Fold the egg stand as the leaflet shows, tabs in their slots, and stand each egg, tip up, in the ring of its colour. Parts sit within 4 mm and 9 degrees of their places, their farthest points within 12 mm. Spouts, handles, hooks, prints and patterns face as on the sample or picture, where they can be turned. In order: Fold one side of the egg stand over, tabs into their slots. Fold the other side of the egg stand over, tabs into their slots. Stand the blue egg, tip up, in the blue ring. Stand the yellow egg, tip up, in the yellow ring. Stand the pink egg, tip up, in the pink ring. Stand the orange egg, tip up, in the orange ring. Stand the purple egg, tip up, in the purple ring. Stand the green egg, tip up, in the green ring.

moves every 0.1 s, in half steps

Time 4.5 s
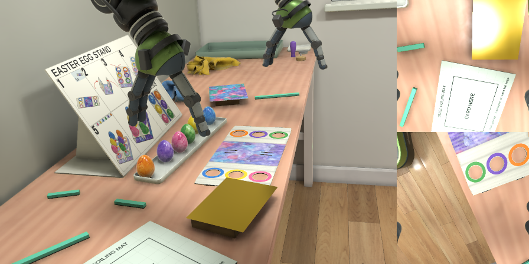C522 R553565519500600500418500557126t500425646i512574647m488574647e602479476 L481563422500600500582500443126t500575645i512426647m488426647e530469386

R505496497 L507494496
hold
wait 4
L507496493
hold
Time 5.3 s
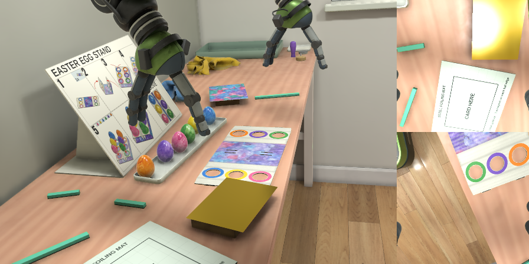C522 R553565519500600500418500557126t500425646i512574647m488574647e602479476 L481562422500600500582500443126t500575645i512426647m488426647e529468386

hold
R504498495501502502500t500501500i500499500m500499500 L508498497499500503500t500499500i500501500m500501500
R504510492504510502500t500509500i500491500m500491500 L515514504498494511500t500491500i500509500m500509500
R505524489508520504500t500512500i500488500m500488500 L528534513495488521500t500488500i500512500m500512500
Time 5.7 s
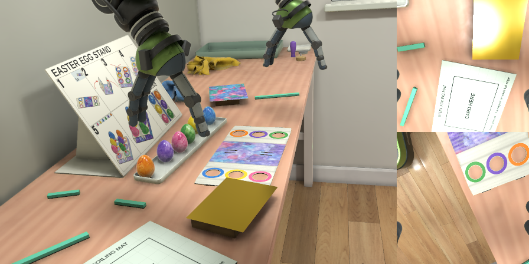C522 R553565519500600500419500559126t500427646i512571647m488571647e602480476 L481563423498600499582501443126t500573646i512428647m488428647e531470386

R512542485512536507500t500511500i500489500m500489500 L552556520491476530500t500489500i500511500m500511500
R522554478514550510500t500510499i500490499m500490499 L574562528489466534500t500489500i500511500m500511500
R534556472511560509500t500511500i500489500m500489500 L602546526494458523500t500489500i500511500m500511500
R545552467508564509500t500511500i500489500m500489500 L621524522501452509500t500489500i500511500m500511500
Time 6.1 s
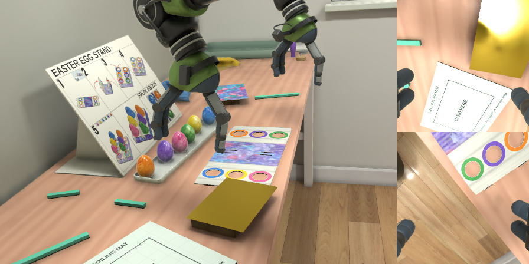C522 R556574516497600508437492577098t500442646i512556647m488556647e609489471 L491573427482598492590513459098t500558646i512443647m488443647e546487383

R557542459503564508500t500512500i500488500m500488500 L627512521512444499500t500489500i500511500m500511500
R567534453499566506500t500505500i500499500m500499500 L625514522518438498500t500489500i500510500m500510500
R575524443493566504500t500507500i500495500m500495500 L617522520518434502500t500494500i500504500m500504500
R582516435491566504500t500502500 L614530515518432505500t500499500i500502500m500502500
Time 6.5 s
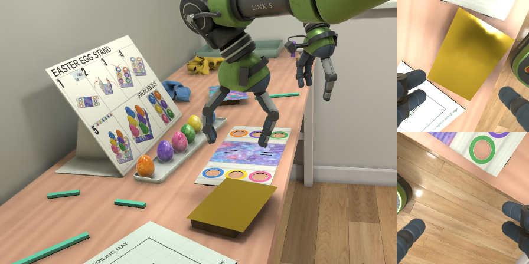C522 R567581509497599510473490596080t500452646i512549647m488549647e624502461 L513576431484598493599516494074t500546646i512455647m488455647e562502373

R590508425489564502500t500504499 L613532511515428504500t500496500i500504500m500504500
R592502419489564502500t500502499i500499499m500499499 L616530504516426502500t500487498i500511499m500511499
R591498410489564502500t500511499i500493499m500493499 L619524498513424498500t500497500i500502500m500502500
R587496408489564502500t500501499i500498499m500498499 L623520490514424493500t500502500
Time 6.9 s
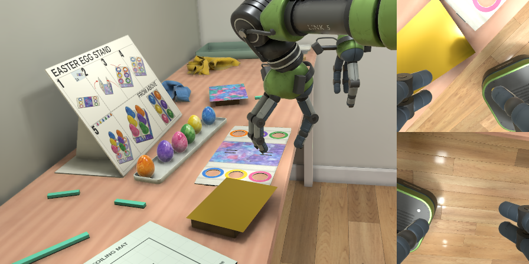C522 R582582495498600505512496599071t500457645i512544646m488544646e642512446 L533582433485599494591516538060t500538645i512461646m488461646e578510361

R577498407490564499500t500506499i500495500m500495500 L625514486513424487500
R566502415492564498500t500496499i500501499m500501499 L626508483515426483500
R548508432496554498500 L608500485512436482500
R533510452499542498500t500496500 L585496486511450483500
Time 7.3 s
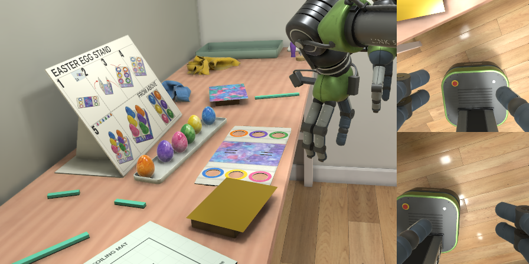C522 R594582480499600500547500588067t500458644i512542645m488542645e657515429 L555583431495600497567505574069t500544646i512457647m488457647e590515346

R517508474499524498500i500501500m500501500 L548496492507470488500
L523498494
hold
L502500499
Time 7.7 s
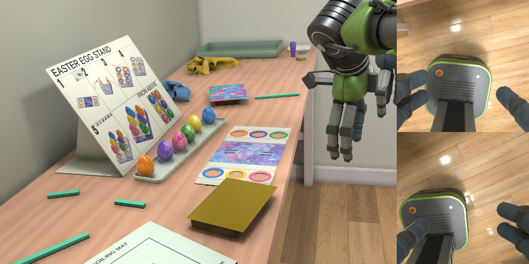C522 R596583477500600500557500582070t500456644i512543645m488543645e660515426 L561583430500600500557500582069t500544646i512457647m488457647e593515341

hold
R502498496
R502498496
R502498496 L502498496
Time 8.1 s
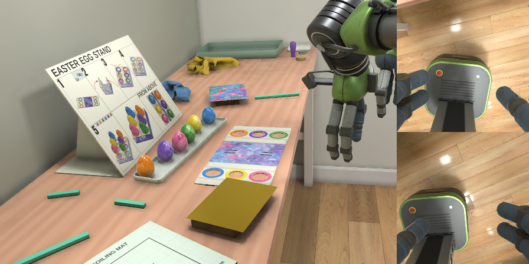C522 R596583477500600500556500583070t500456644i512543645m488543645e661515426 L561583430500600500557500582069t500544646i512457647m488457647e593515341

R502498496
R502498496
L501500497
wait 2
B502499501
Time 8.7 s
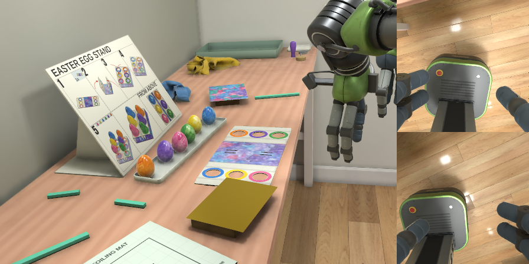C522 R596583477500600500556500583070t500456644i512543645m488543645e661515425 L561583430500600500557500582069t500544646i512457647m488457647e593515341

B508495505
B517488511
B528482517
B537476522
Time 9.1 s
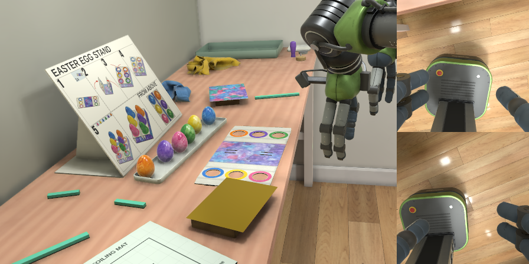C522 R591582481500600500554500584070t500456644i512543645m488543645e656515433 L557582433500600500554500584069t500544646i512457647m488457647e592515346

B545471527
L497502507 B551467531
B556465534
B558464535
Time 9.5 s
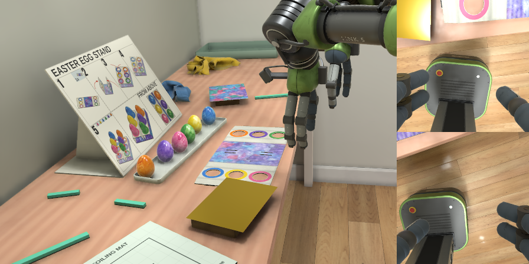C522 R572583500500600500547500589070t500456644i512543645m488543645e641515456 L542583449500600500547500588069t500544646i512457647m488457647e584515365

B558464535
B556465534
B553467533
B548470530
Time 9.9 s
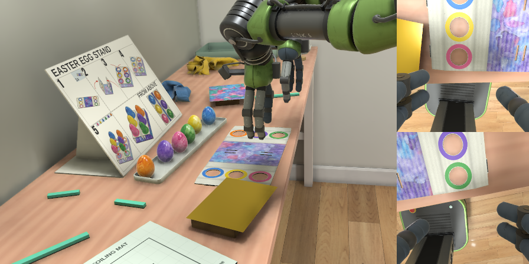C522 R547583518500600500537500593070t500456644i512543645m488543645e621515481 L523583464500600500538500593069t500544646i512457647m488457647e574515384

B542474525
B533479520
B524484515
B514490509
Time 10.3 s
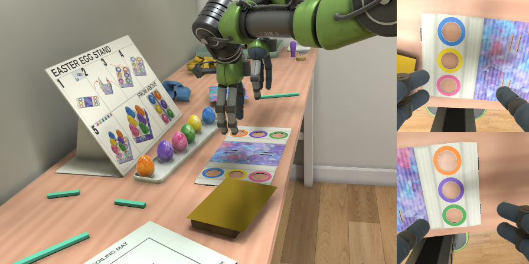C522 R531583528500600500532500595070t500456644i512543645m488543645e608515495 L511583473500600500532500595069t500544646i512457647m488457647e567515395

hold
hold
hold
hold
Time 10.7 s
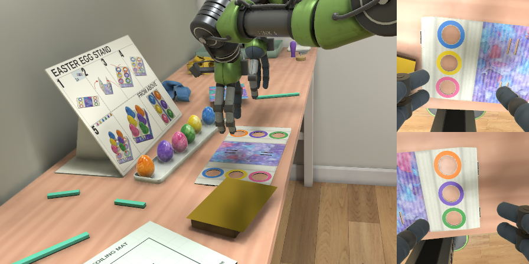C522 R531583528500600500531500595070t500456644i512543645m488543645e607515496 L510583473500600500532500595069t500544646i512457647m488457647e566515396

hold
hold
hold
hold
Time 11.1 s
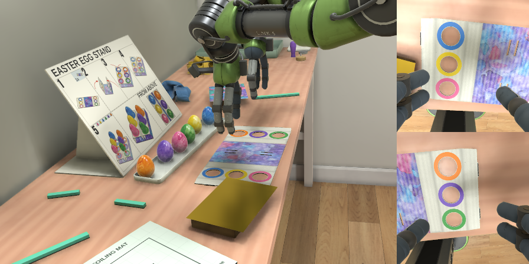C522 R530583528500600500531500595070t500456644i512543645m488543645e606515497 L510583473500600500532500595069t500544646i512457647m488457647e565515397

hold
hold
hold
hold
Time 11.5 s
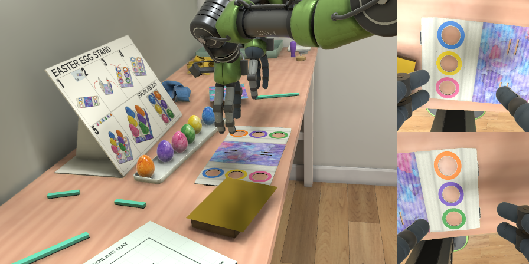C522 R531583528500600500531500595070t500456644i512543645m488543645e607515497 L510583473500600500532500595069t500544646i512457647m488457647e566515397

R500502500 L500502500
R502514499e500516500 L502514499e500516500
R502530499e500534500 L502532499e500534500
R501546497e500550500 L503546497e500550500
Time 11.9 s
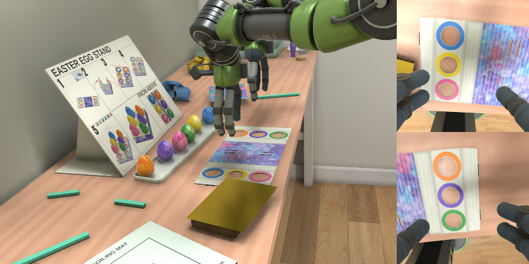C522 R531585528500600500531500595070t500456644i512543645m488543645e607517497 L510585473500600500532500595069t500544646i512457647m488457647e566517397

R501548497e500552500 L501548497e500552500
R501540497e500542500 L501540497e500542500
R502522499e500526500 Le498526501
L502508499
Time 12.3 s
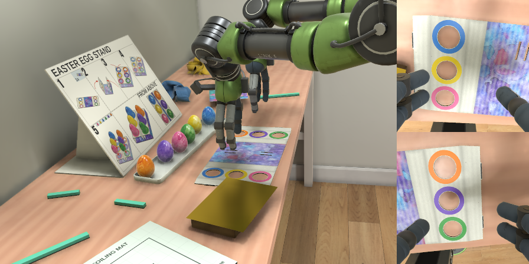C522 R530593528500600500531500595070t500456644i512543645m488543645e607525497 L510593473500600500532500595069t500544646i512457647m488457647e566525397

hold
L502500499
hold
hold
R503514501t500503495i500496494m500496494 L499510503
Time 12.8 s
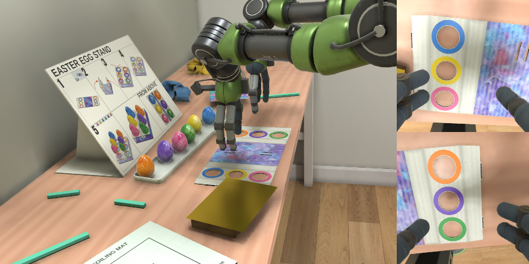C522 R531593528500600500531500595070t500456644i512543645m488543645e607525497 L510593473500600500532500595069t500544646i512457647m488457647e566525397

R503530503t500512485i500488485m500488485 L497520505
R504540505 L497526509
R504542505498500501500t500507494i500497497m500497497 L497528509
R504542505t500504498i500498499m500498499 L495528510
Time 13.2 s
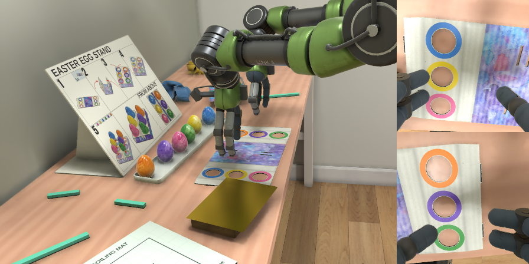C522 R531600529500600499531501595048t500468632i512533634m488533634e605525497 L509598475500600500532500595069t500544646i512457647m488457647e564525398

R506542505498502501500t500501498i500498498m500498498 L495528510
R506542505t500503498i500497498m500497498 L497528509
R506542505t500509496i500494498m500494498 L497528509
R506540505t500501500i500500499m500500499 L497528509
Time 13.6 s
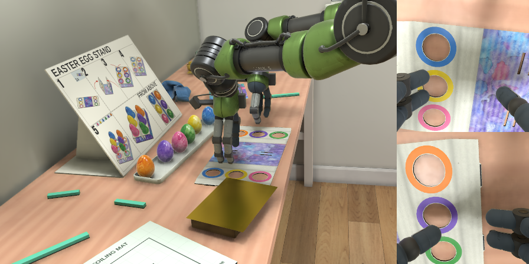C522 R532607530500600498532501595038t500473629i512528632m488528632e604525499 L508603477500600500532500595069t500544646i512457647m488457647e562525401

R504536505i500500499m500500499 L497528509
R503530501501500502500t500496501 L497530509
R502524499 L497526509
R501520497 L498518507
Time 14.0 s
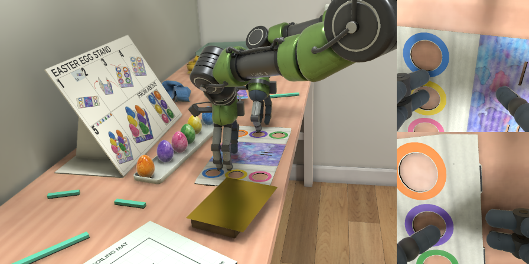C522 R532613530499600499532502595042t500470630i512529631m488529631e602525500 L507608479500600500532500595069t500544646i512457647m488457647e559524403

R502518499
R502512499
R502506499
hold
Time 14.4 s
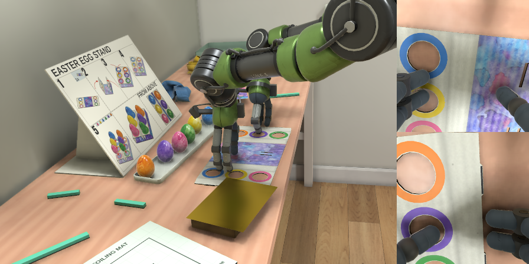C522 R532614531499600499532502595042t500470629i512529631m488529631e601525500 L507608479500600500532500595069t500544646i512457647m488457647e559524404

hold
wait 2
L498498501
hold
Rt500499501 L499500503
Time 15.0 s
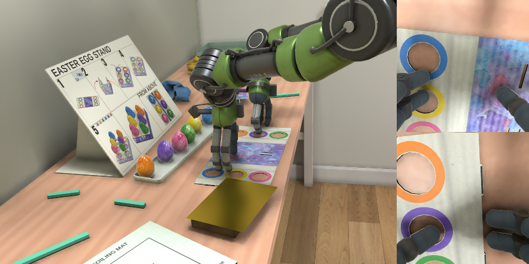C522 R532614531499600498532502595042t500470629i512529630m488529630e601525500 L507608479500600500532500595069t500544646i512457647m488457647e558524404

hold
hold
L500498500
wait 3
Rt500504500i500495500m500495500
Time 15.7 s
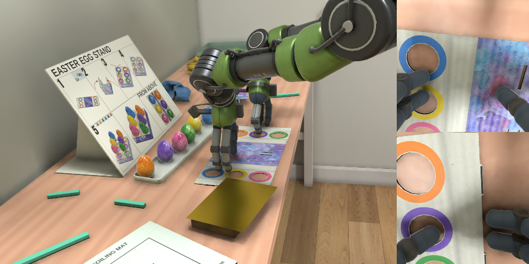C522 R532614531499600498532502595042t500470629i512529630m488529630e601525500 L507608479500600500532500595069t500544646i512457647m488457647e558524404

hold
Rt500505500
Ri500495500m500495500
Rt500504500i500495500m500495500
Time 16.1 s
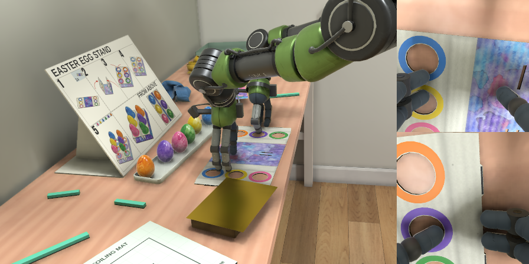C522 R532614530499600498532502595033t500474629i512523630m488523630e601525500 L507608479500600500532500595069t500544646i512457647m488457647e558524404

Rt500504500
Rt500504501
Rt500501501i500500501m500500501
R502504499t500502500i500498500m500498500
Rt500502499i500498499m500498499
Rt500503499i500497499m500497499
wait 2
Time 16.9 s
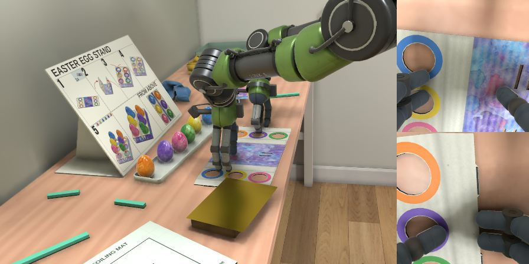C522 R532615530499600498532502595027t500476628i512520630m488520630e601525500 L507608479500600500532500595069t500544646i512457647m488457647e558524404

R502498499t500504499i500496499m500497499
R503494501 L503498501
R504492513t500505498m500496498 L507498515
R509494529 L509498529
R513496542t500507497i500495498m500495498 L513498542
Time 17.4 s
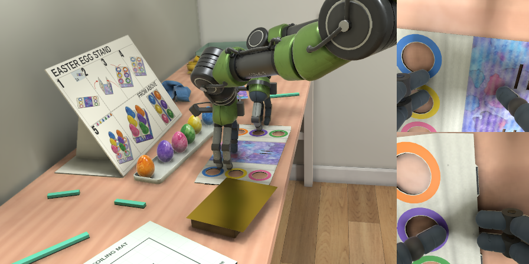C522 R533614534499600499532502595027t500476629i512520630m488520630e601525501 L507608482500600500532500595069t500544646i512457647m488457647e558524405

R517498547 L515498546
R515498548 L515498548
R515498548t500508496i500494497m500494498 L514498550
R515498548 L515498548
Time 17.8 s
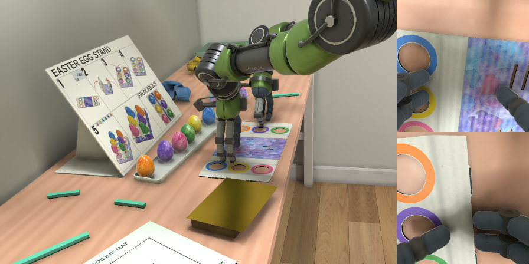C522 R535614542499600498532502595018t500482626i512516629m488516629e599525503 L510608491500600500532500595069t500544646i512457647m488457647e555523410

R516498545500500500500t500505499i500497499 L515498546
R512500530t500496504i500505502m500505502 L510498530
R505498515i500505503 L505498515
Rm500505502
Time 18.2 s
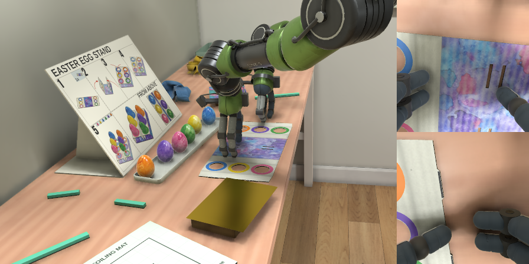C522 R537614548499600498532502595022t500480629i512519630m488519630e597525506 L511608496500600500532500595069t500544646i512457647m488457647e553522414

R501498497
R501498497t500498500i500502500m500502500
R500490494t500491500i500510500m500509500 L498498486
R499480490 L494498468
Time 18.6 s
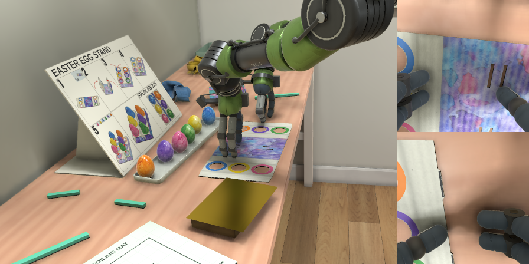C522 R537613547499600498532502595032t500475629i512524631m488524631e597525506 L511608495500600500532500595069t500544646i512457647m488457647e554522414

R496478482 L491498452
R497482476i500503500 L491498444
R495488470 L494498456500502500500
R492490469
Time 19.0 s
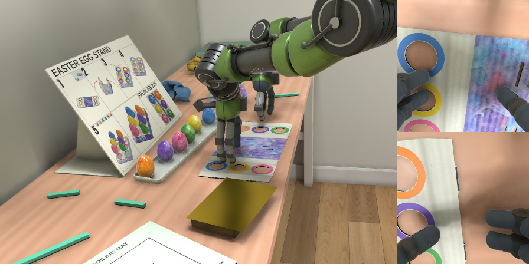C522 R536610543499600499532502595041t500470629i512529631m488529631e599525504 L509608487500600500532500595069t500544646i512457647m488457647e556523408

R492492469
R493494471
R495494478
hold
